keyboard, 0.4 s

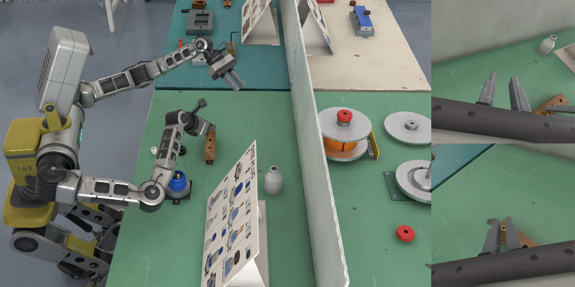R -38 1136 1462, 54 60 59, 74 0 -68, 10. L 69 1033 1572, 63 57 -52, -64 0 -77, 23. Base. Camera 1214, -1 64 77, 100 2 0

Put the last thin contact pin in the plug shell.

R> r30 s1 x10
